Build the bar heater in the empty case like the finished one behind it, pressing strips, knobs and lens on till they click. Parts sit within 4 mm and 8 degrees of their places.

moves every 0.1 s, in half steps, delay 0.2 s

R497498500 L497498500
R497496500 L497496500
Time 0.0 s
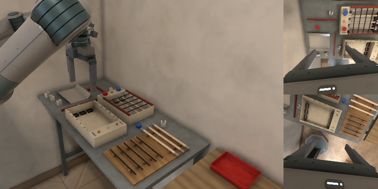C527 R444603461500600500578500437128e457521378 L413615578500600500578500437128e329560566

R497488500e502490506 L497490500e506494498
R497478500e502480506 L496478498e504482499
R496464498e502466506 L496466498e504470499
R496454498e502456506 L496454498e504460499
R496444498e499448506 L497444500e506452498
R497436500e498444504 L497434500e507446496
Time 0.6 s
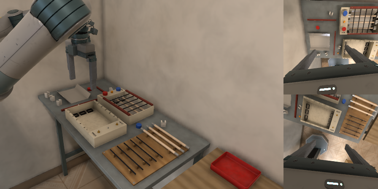C527 R444599461500600500578500437128e457517378 L413610578500600500578500437128e329555566

R497436500e498444504 L497434500e507444496
R497436500e499444506 L496436498e506444498
R497440500e501444507 L496442498e506446498
R497442500e501444507 L496444498e506448498
R497446500e502446506 L497446500e504450499
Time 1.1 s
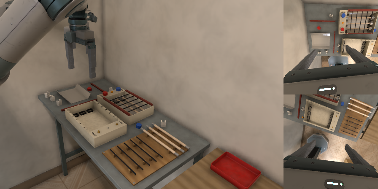C527 R444584461500600500578500437128e456505378 L413596578500600500578500437128e329543566

R497446500e502446506 L497446500e504450499
R496444498e502446506 L497444500e506448498
R496442498e502446506 L496442498e506448498
R496444498e502446506 L496442498e506448498
R497442500e501446507 L496442498e506450498
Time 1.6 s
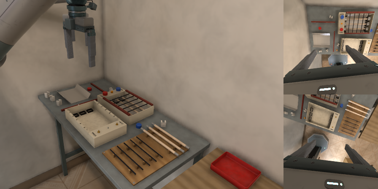C527 R444574461500600500578500437128e456494377 L413586578500600500578500437128e329532566

R497446500e502448509 L497446500e506452498
R496444501e501448507 L497446500e506452498
R496448501e502448509 L497448500e506452498
R497446500e501448507 L496448498e504452499
R496446498e502448506 L496446498e504452499
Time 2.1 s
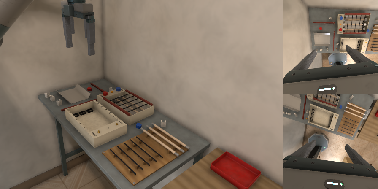C527 R444563461500600500578500437128e456482378 L413574578500600500578500437128e329521566

R496448498e504448507 L496448498e504452499
R496444498e502446506 L497444500e506448498
R497446500e502446509 L497446500e506448498
R497444500e502446509 L497446500e506450498
R497446500e502446509 L496446498e504450499
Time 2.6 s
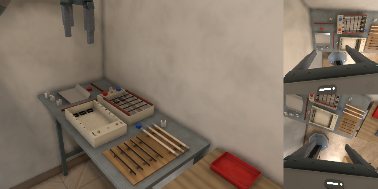C527 R444551461500600500578500437128e456471377 L413562578500600500578500437128e329509566

R496448498e504448507 L494448499e504452499
R496456498e505450509 L494454499e504454502
R494466499e505462509 L494466499e506466501
R496478501e505476509 L496480498e506480501
hold
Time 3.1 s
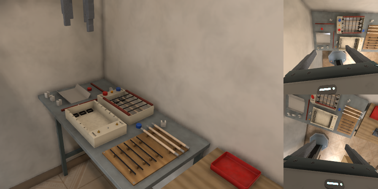C527 R444542461500600500578500437128e457460378 L413554578500600500578500437128e329499566

R497494500 L497496500
L497496500
hold
hold
hold
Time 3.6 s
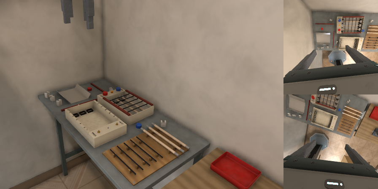C527 R444541461500600500578500437128e457459378 L413553578500600500578500437128e329498566

hold
B504495498
B510487495
B517477491
B523468487
B529460483
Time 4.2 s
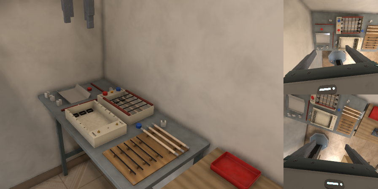C527 R447540460500600500577500436128e463459376 L417552577500600500577499437128e337498566

B533453481
B536449479
B538446478
B539445478
B539445478
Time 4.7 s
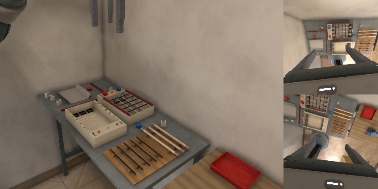C527 R479541449500600500573500431128e489459364 L457553568500600500573500431128e377498562

B537448479
B534452480
B530458483
B526465486
B519474489
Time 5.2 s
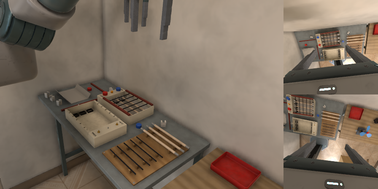C527 R515542434499600500567500426128e516459348 L502553554499600500567500426128e419498554

B512483493
B505493497
hold
hold
hold
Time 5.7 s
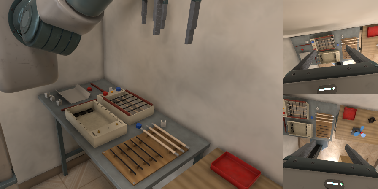C527 R527541427499600500565500424128e524459344 L518553548499600500565500424128e431498552

hold
hold
hold
hold
hold
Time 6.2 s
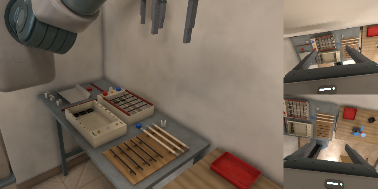C527 R527541428500600500565500424128e525459344 L517553548500600500565500424128e432498551

hold
hold
hold
hold
hold
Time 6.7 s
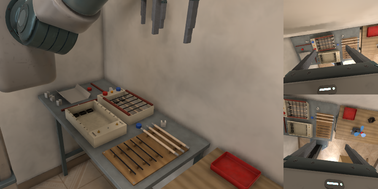C527 R526541428500600500565500424128e524459344 L517552548500600500565500424128e432498552

L496500501
L493506501500498500500
L491516505497496500500
L488528507497492500500
L486542512494490499500e496540517
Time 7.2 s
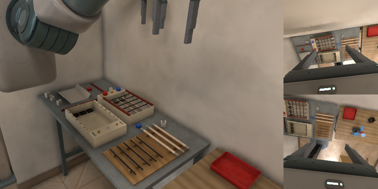C527 R527541428500600500565500424128e524459344 L517553548500600500566500425128e432498552

L482554513494488499500e492552522
L479566515493484501500e486562524
L474576516493482501500e480566527
L468586518493478501500e473576530
L463594518492476499500e470582533
